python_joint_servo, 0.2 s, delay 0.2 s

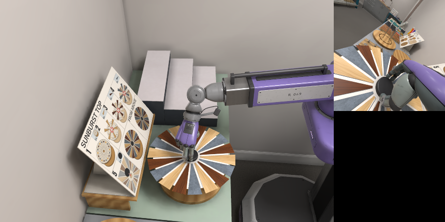R joints -8 86 63 36 -75 -76, 595 185 153, 0 0 -100, 21 98 0, 44, tips 15 19 122, 24 77 123, 6 78 123, -8 28 67, -17 31 59. Torso joints 691. Base. Camera 555 944 1109, 12 -71 -69, -99 -12 -4
arm.servo_j([-0.134, 1.502, 0.063, 0.629, -1.311, -1.330])
arm.gripper.move(0.044)
arm.move_thumb(0.015, 0.019, 0.122)
arm.move_index(0.024, 0.077, 0.123)
arm.move_middle(0.006, 0.078, 0.123)
arm.move_ring(-0.008, 0.028, 0.067)
arm.move_little(-0.017, 0.031, 0.059)
torso.move(0.691)
base.move(0.000, 0.000, 0.000)

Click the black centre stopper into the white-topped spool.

arm.servo_j([-0.133, 1.575, 0.060, 0.619, -1.370, -1.287])
arm.gripper.move(0.051)
arm.move_thumb(0.015, 0.014, 0.122)
arm.move_index(0.024, 0.082, 0.123)
arm.move_middle(0.006, 0.082, 0.123)
arm.move_ring(-0.008, 0.029, 0.071)
arm.move_little(-0.017, 0.031, 0.061)
